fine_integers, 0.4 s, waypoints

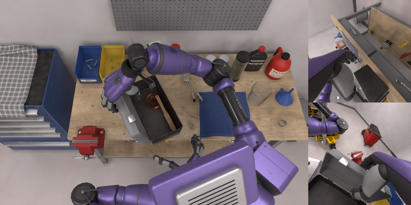R 737 -164 295, -6 -15 -99, 34 92 -16, 101, tips 26 20 218, 37 147 219, 7 147 219, -22 146 213, -49 149 191. L 418 -218 90, 94 -23 -26, 29 93 23, 168, tips 26 43 201, 36 -207 201, 7 -207 202, -22 -208 195, -49 -203 164. Camera 188 151 1509, 33 -31 -89, -70 -71 -1
73651,-16389,29455,-5512,-30518,2524,10092,2596,1972,21758,3684,14681,21871,673,14687,21866,-2207,14636,21300,-4864,14927,19118,41847,-21780,9005,4318,17834,-17,16800,2648,4324,20141,3624,-20688,20075,730,-20724,20239,-2190,-20795,19543,-4869,-20271,16358

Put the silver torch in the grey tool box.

74379,-15637,36265,-6330,-30665,1880,10025,2596,1872,21758,3680,14497,21974,691,14528,21957,-2209,14625,21297,-4764,14927,19118,41640,-21768,9068,4274,17802,103,16800,2655,4336,20135,3631,-20681,20078,738,-20729,20241,-2182,-20791,19541,-4938,-20408,16261
